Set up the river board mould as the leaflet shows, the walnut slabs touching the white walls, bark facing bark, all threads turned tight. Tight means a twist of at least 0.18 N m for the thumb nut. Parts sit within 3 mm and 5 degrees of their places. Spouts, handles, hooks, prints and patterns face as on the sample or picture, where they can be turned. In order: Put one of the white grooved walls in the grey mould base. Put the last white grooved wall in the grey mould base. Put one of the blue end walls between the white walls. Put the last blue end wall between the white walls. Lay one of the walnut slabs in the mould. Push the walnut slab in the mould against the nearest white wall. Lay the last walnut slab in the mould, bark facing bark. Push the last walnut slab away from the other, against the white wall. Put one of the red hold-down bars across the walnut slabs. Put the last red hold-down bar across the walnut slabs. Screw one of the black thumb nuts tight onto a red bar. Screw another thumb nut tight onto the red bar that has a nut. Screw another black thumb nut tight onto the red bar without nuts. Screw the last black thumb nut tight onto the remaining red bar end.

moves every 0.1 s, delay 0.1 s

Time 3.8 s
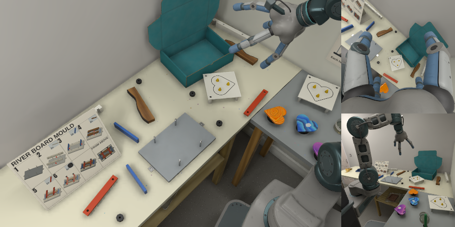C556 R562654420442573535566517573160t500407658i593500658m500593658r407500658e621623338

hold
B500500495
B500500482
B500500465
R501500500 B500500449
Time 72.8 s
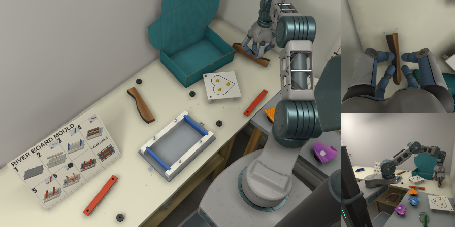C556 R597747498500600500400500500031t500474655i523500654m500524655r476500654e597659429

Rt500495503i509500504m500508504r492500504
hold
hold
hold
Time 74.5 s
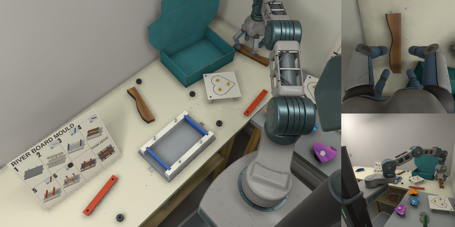C556 R591747509499600502400499492078t500451658i549500658m500549658r451500658e591669437

R496500510
R497501506500499500500
R498500503
hold
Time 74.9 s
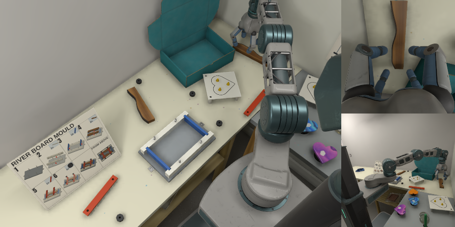C556 R589747514499600503401499489078t500451658i549500658m500549658r451500658e588676440

hold
R501507500
R501514500
R501519500
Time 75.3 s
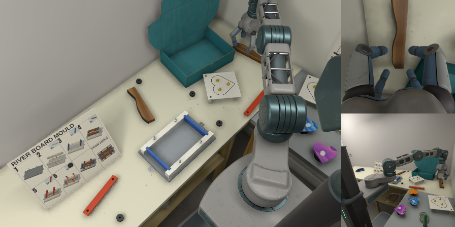C556 R589748514499600503401499489078t500451658i549500658m500549658r451500658e587677440

R500518500501501500500t500506500i494500500m500494500r506500500
R500515500t500512500i488500500m500488500r513500500
R500509500t500508500i492500500m500492500r509500500
R500505500t500505498i492500498m500492498r508500498
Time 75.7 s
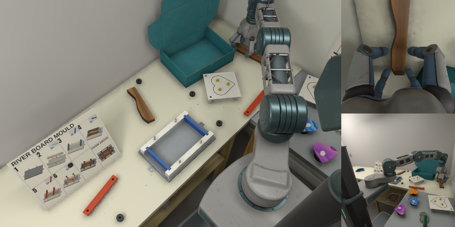C556 R589756514499600503401499490068t500457658i544500658m500544658r456500658e588679441

Rt500508497i486500496m500486496r514500496
Rt500514495i478500492m500478492r522500492
Rm500478492r522500492
hold
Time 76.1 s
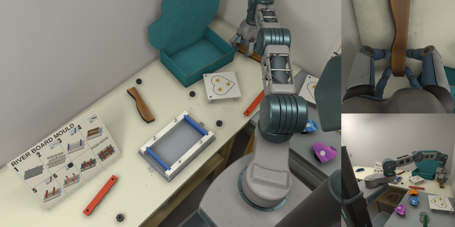C556 R589757514499600504401499490056t500463656i538500657m500538657r461500657e588680441

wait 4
R500499500
R500492500
R500484499
R501479495
R501478493
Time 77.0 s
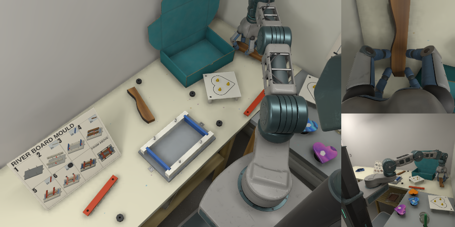C556 R589753514499600503401499490056t500463656i538500656m500538657r462500657e588678440

R501481494e504485494
R501487495e504492496
R501494497
hold
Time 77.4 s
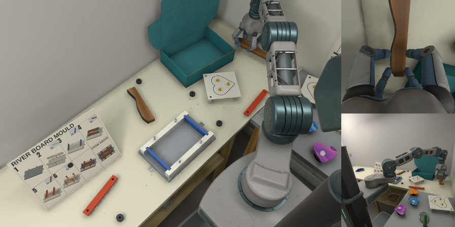C556 R590746511499600504401499490056t500463656i538500656m500538657r462500657e590671438

hold
R500500500
R500498500
R499489499499502500500
R496479498499505499500
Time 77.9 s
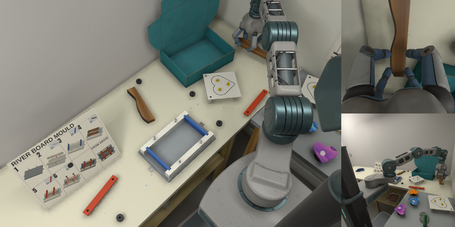C556 R590746511499600503401499490056t500463656i538500656m500538657r462500657e590670438

R486470493500509499500
R474467487500512500500
R464474481500515500500
R457486477499517500500
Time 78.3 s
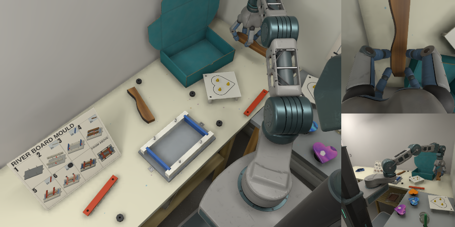C556 R584735508500600503400500502056t500463656i538500656m500538657r462500657e587662434

R453495473499517500500e482475481
R453498471499518500500e483479480
R457499470499518500500
R458500469499518500500i480499493m499479493r522499492
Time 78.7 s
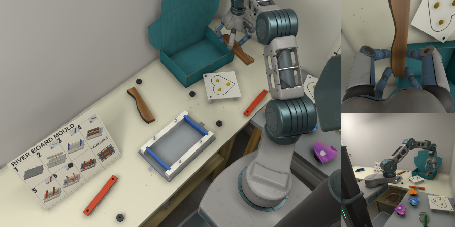C556 R565731497501600503404500528056t500463656i538500656m500538657r462500657e579650426

R460500468500518500500i480499493m499479493r522499492
R462499467500518501500i480499493m499479493r522499492
R464499466499519501500i480499493m499479493r522499492
R464500466499519500500i480499493m498479493r522499492
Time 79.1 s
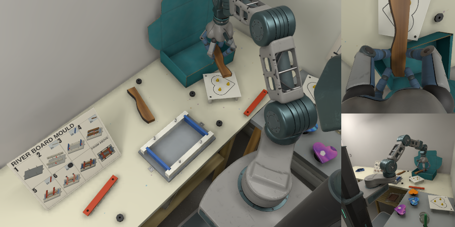C556 R549731482501600503415500552056t500463656i538500657m500538657r462500657e572642417

R464500465500518500500i480499493m498479492r522499492
R465499463500518500500i480499493m498479492r522499492e489491481
R467499462499518500500i480499493m498479492r522499492
R467500460499518500500t500511497i480499493m498479492r522499492
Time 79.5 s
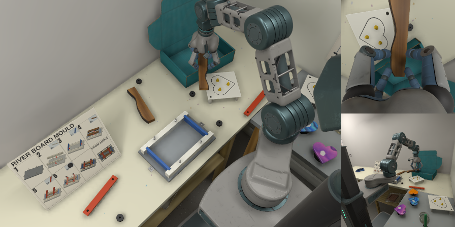C556 R534731467502600503432499574056t500463656i538500657m500538657r462500657e567637408

R466500458499518500500i480499493m498479492r522499492
R468499456500518500500i480499493m498479492r522499492
R471499454500518500500i480499493m498479493r522499492
R473500454499516500500i480499493m498479493r522499492
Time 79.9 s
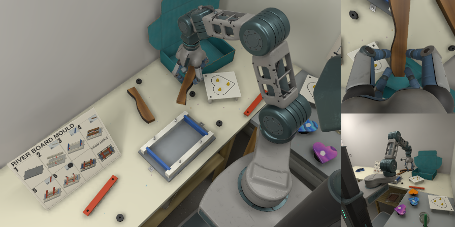C556 R520731448503600502455499589056t500463656i538500657m500538657r462500657e562633400

R477502458499513500500i480499493m498479493r522499492
R482503466500511500500i480499493m498479492r522499492
R488504477500507500500i480499493m498479492r522499492
R493504488499504500500i480499493m498479492r522499492
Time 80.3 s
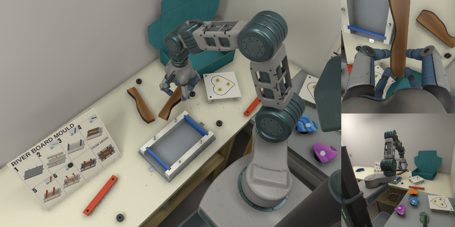C556 R512732432504600502472499596056t500463656i538500657m500538657r462500657e559630393

R497503496i480499493m498479492r522499492
R500501499i480499493m498479492r522499492
Ri480499493m498479492r522499492
Ri480499493m498479492r522499492
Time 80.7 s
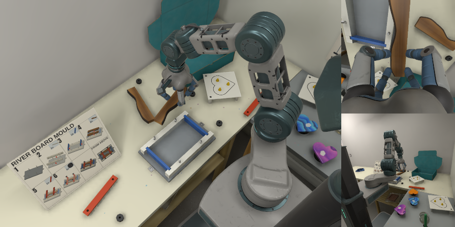C556 R509733427504600501478500597056t500463656i538500657m500538657r462500657e558630392

Ri480499493m498479492r522499492 B499500500
Ri480499493m498479492r522499492 B491500500
Ri480499493m498479492r522499492 B477500500
Ri480499493m498479492r522499492 B462500500
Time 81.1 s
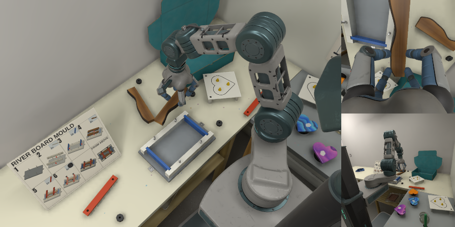C556 R510733426504600501478500597056t500463656i538500657m500538657r462500657e559630391

Ri480499493m497479492r522499492 B452500500
Ri480499493m497479492r522499492 B449500500
Ri480499493m497479492r522499492 B452500500
R499500500500500501500i480499493m497479492r522499492 B461500500
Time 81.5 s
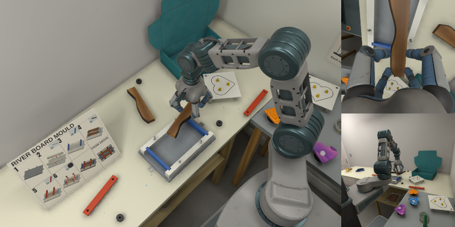C556 R523733411504600501477500597056t500463656i538500657m500538657r462500657e571630376

Ri480499493m497479492r522499492 B476500500
Ri480498493m497479492r522498492
R499501502i480498493m497479492r522498492
Ri480498493m497479492r522498492
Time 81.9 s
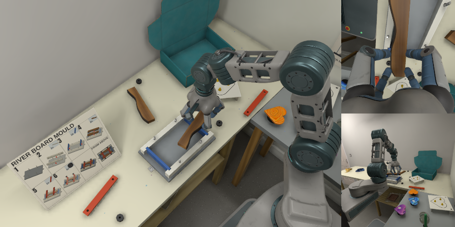C556 R531733402503600501477499597056t500463656i538500657m500538657r462500657e579630367

Ri480498493m497479492r522498492
Ri480498493m497479492r522498492
Ri480498493m497479492r522498492
Ri480498493m497479492r522498492
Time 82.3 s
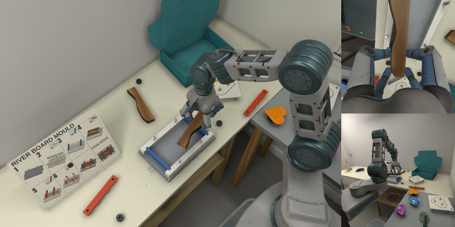C556 R530733402503600501477500597056t500463656i538500657m500538657r462500657e579630367

Ri480498493m497479492r522498492
Ri480498493m497479492r522498492
Ri480498493m497479492r522498492
Ri480498493m497479492r522498491
R495502498500502500500i480498493m497479492r522498491
R487505495500504500500i480498493m497479492r522498491
R478509492500507500500i480498493m497479492r522498492
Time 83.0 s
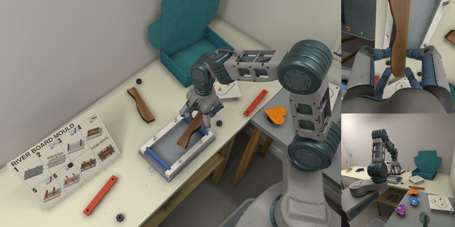C556 R530733402503600501479500598056t500463656i538500657m500538657r462500657e578630368

R471512490499511500500i480498493m497479492r522498492
R471516490499512500500i480498493m497479492r522498492
R474518491500511500500i480498493m497479492r522498492
R482517494500509501500i480498493m497479492r522498492
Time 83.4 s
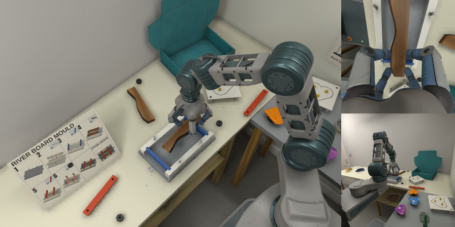C556 R519739398504600500492501600056t500463656i538500657m500538657r462500657e569633369

R492514497500505501500i480498493m497479492r522498492
R498508499i480498493m497479492r522498492
R500503499i480498493m497479492r522498492
Ri480498493m497479492r522498492
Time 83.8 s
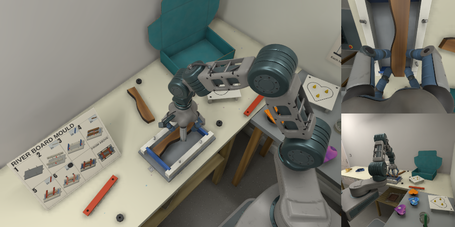C556 R514745396503600499501501600056t500463656i538500657m500538657r462500657e563636370

Ri480498493m497479492r522498492
Ri480498493m497479492r522498492
R501500501499501500500i481498493m497479492r522498491
R501501501499501501500i481498493m497479492r522498491
R501503501i481498493m497479492r522498491
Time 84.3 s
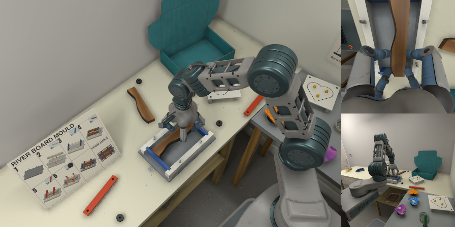C556 R514745396503600499501501600056t500463656i538500657m500538657r462500657e563636370

R501504501i481498493m496479492r522498492
R501504501i481498493m496479492r522498492
R501504501i481498493m496479492r522498492
R501504501500500499500i481498493m496479492r522498492
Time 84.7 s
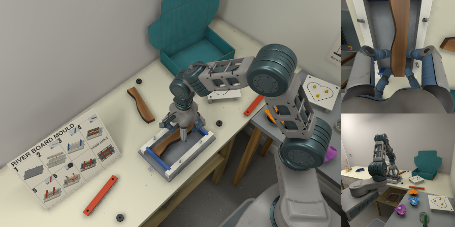C556 R514746396502600499502501600056t500463656i538500657m500538657r462500657e563636371

R500505500501500499500i481498493m496479492r522498492
R499505500501500499500i481498493m496479492r522498492
R500505499501500499500i481498493m496479492r522498492
R500505499501500499500i481498493m496480492r522498492
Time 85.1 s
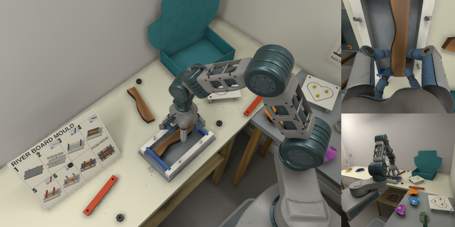C556 R515749397504600500502500600056t500463656i538500656m500538657r462500657e561637371

R500505499i481498493m496480492r522498492
R499505500i481498493m496480492r522498492
R500505500i481498493m496480492r522498492
R500505500i481498493m496480492r522498491
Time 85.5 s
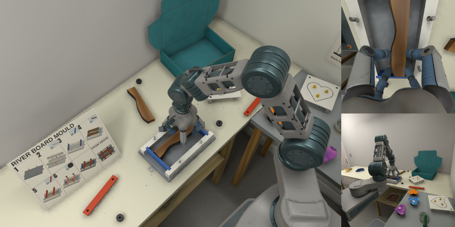C556 R514751396505600500502499600056t500463656i538500656m500538657r462500657e559638371

R500504500i481498493m496480493r522498492
R500504500i481498493m496480493r522498492
R500505500i481498493m496480493r522498492
R500505500i481498493m496480493r522498492
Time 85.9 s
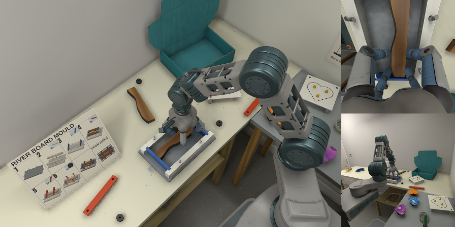C556 R514753396504600500502499600056t500463656i538500656m500538657r462500657e558639372

R500505500i481498493m496480493r523498492
R500504500i481498494m496480493r522498492
R500500500i481498494m496480493r522498492
Ri481498494m496480493r522498492
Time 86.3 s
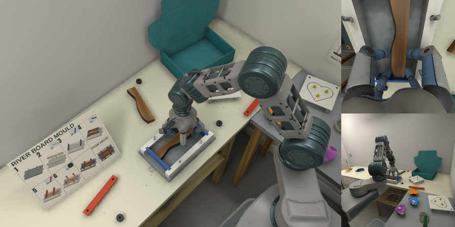C556 R514754396504600501502499600056t500463656i537500656m500538657r462500657e558639372

Ri481498493m496480492r523498491
Ri481498493m496480492r523498491
Ri481498493m496480492r523498491
Ri481498494m496480493r522498492
Rt500510497i483498494m497482494r520498493
Rt500505499i492499498m498492498r509499498
Rt500499500i501500500m500501500r499500500
Rt500497500i503500500m500503500r498500500
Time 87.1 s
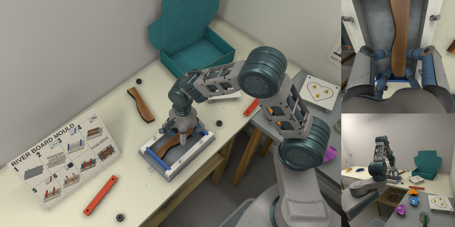C556 R514754396504600500502500600056t500463656i538500656m500538657r461500657e558639372

Rt500497500i503500500m500503500r497500500
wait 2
Rt500499500i502500500
hold
R500496501500501501500
R501491501501502504500
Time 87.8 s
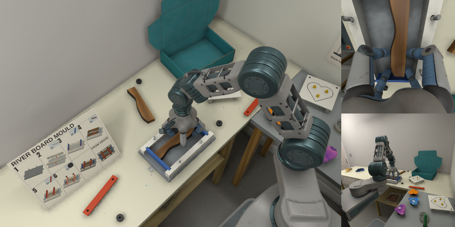C556 R514754396504600500502500600064t500459657i541500656m500541657r458500657e558639372

R501487499504503507500
R499486496508505508500
R492488491511508509500t500499500i501500501m500502500r499500500
R486492486513509510500t500498501i502500501
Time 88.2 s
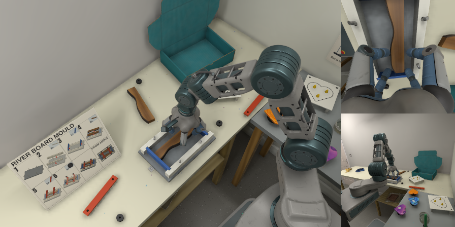C556 R514749396494599508508492599064t500458657i542500656m500541657r458500657e564635368

R483496483514509510500m500502501
R483499483513508508500
R487503488510505506500r499500500
R493507494505503503500
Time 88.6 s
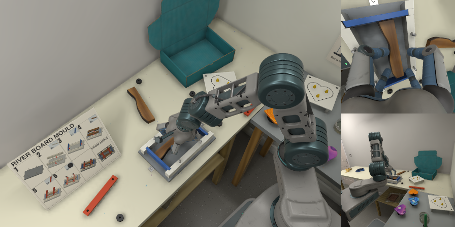C556 R507747389483594528523476595068t500456657i543500657m500544658r457500657e564632359

R497507498
R498505502
R496502505
R493501508
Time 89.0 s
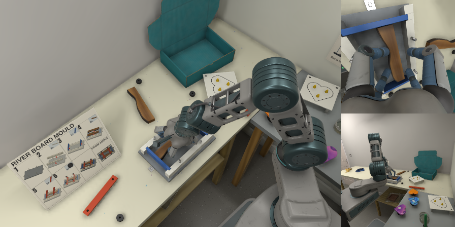C556 R505749389482593531525474593068t500456657i543500657m500544658r456500657e561633357

R491500509
R492500509
R493500508t500499500
R495500506
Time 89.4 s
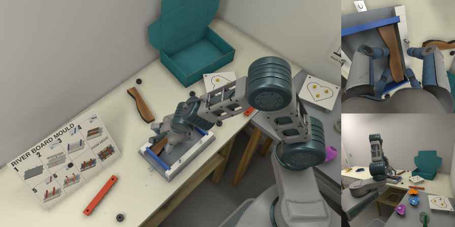C556 R502750393482594530525475594068t500456657i543500657m500544658r456500657e559634359

R497500504
hold
hold
R501499498t500501500
R502496497
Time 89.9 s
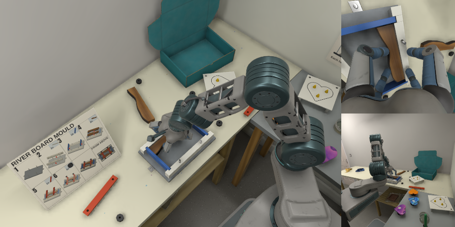C556 R501750394482594530524475594069t500455657i543500657m500544658r456500657e558635360

R501488499501499500500
R499481502502497501500t500495500i506500500m500505500r495500500
R496481506504493502500
R493484510506488503500
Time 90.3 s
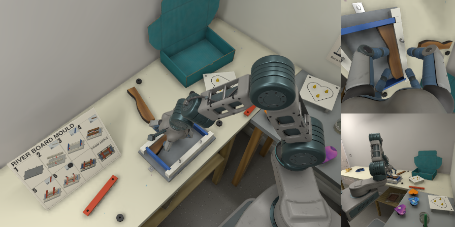C556 R501745394480593531523473594070t500455657i544500657m500544658r455500657e561633359

R491487512508485503500
R492489512509485503500
R492491512510485503500
R492492512510485502500
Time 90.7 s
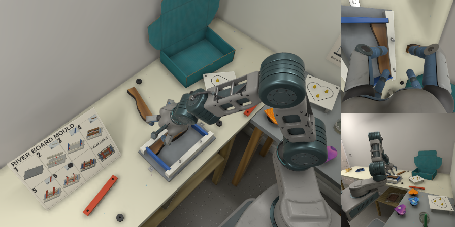C556 R497739398469588536506464593078t500451657i549500657m500548658r452500657e565631359

R492493511510486501500
R492494511510486501500
R492495511511486501500
R492496512511486500500
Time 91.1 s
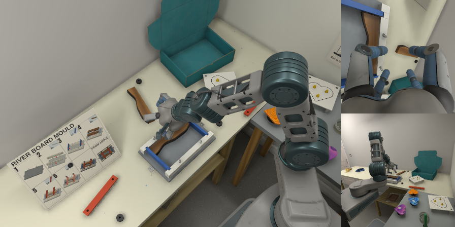C556 R493736403459582541487451586078t500451657i549500657m500548658r451500657e567631360

R491497512510486497500
R491499512509487495500
R491500511508487493500
R492500511506487491500
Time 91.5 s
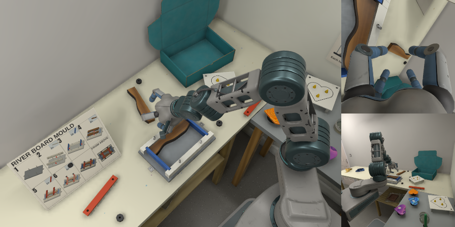C556 R489734408453577544469439573078t500451657i549500657m500548658r451500657e565632361

R492501511503488489500
R492502511499489487500
R492503510497489486500
R493503509496489486500
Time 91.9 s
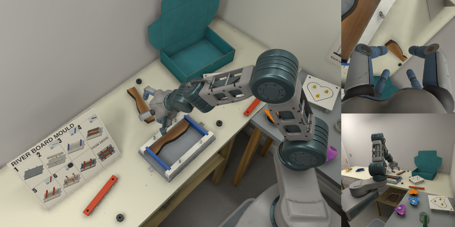C556 R486735412456580541449441563078t500451657i549500657m500548658r451500657e562634365

R493503510496489487500
R492504510495489487500
R492505510494490487500
R492504509493490488500
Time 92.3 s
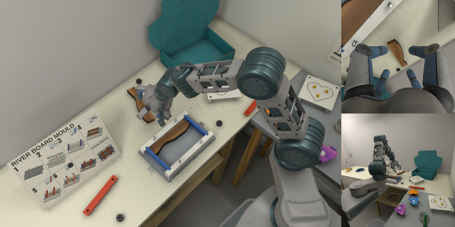C556 R483737416468590530429456555078t500451657i549500657m500549658r451500657e555638370

R492504510493489488500
R492505510493489488500
R492506510492489489500
R492506511492489490500
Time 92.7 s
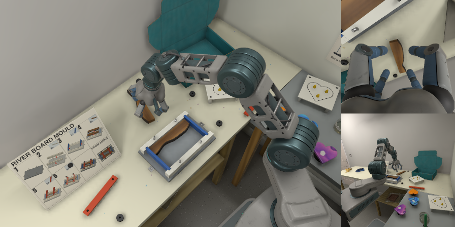C556 R479739420484598515413479544078t500451657i549500657m500549658r451500657e545645376

R493506512492489490500
R492507510493490491500
R494508506495493495500
R497508503498496498500
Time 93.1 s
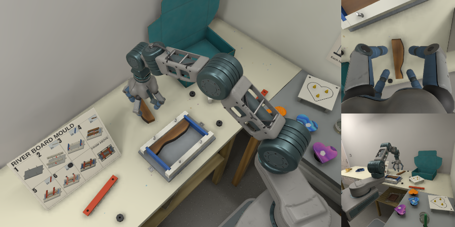C556 R476742424498600502405497531078t500451657i549500657m500549658r451500657e534656383

R500505502500498499500
R500502501500499500500
hold
hold
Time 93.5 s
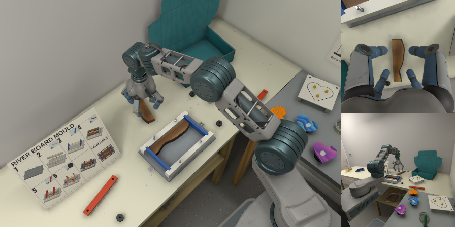C556 R475744425500600500403500526078t500451657i549500657m500549658r451500657e532660384

R499509500
R499518500
R500524500
R500524500500501500500t500506500i494500500m500494500r505500500
